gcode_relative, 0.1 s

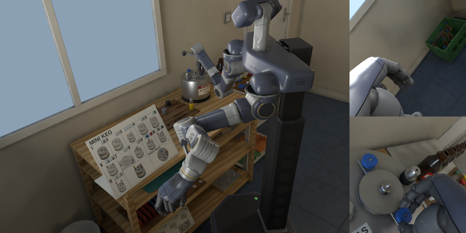R 210 -690 203, 0 0 -100, -36 -93 0, 18, tips 12 30 124, 24 63 125, 5 63 125, -10 43 56, -22 42 51. L 445 501 258, 0 0 -100, -95 -33 0, 45, tips 15 -17 124, 24 -76 126, 7 -77 125, -10 -40 66, -21 -39 60. Base. Camera 406 1125 979, 1 -85 -52, -100 4 -8

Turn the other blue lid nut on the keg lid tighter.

T1 G91 G1 X0.0 Y0.0 Z0.0 A0.0 B0.0 C-1.9 S2.8
T2 G91 G1 X0.0 Y0.0 Z0.0 A0.0 B0.0 C0.0 S44.4
